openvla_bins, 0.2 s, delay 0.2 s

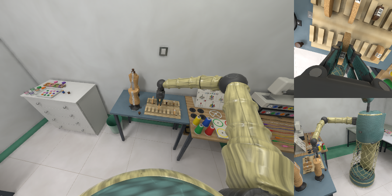R 129 52 1024, -1 76 65, 99 12 -12, 15. Base. Head -10 40. Camera 823, 0 -76 -64

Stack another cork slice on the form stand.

115 100 106 160 136 163 0 128 128 128 128 128
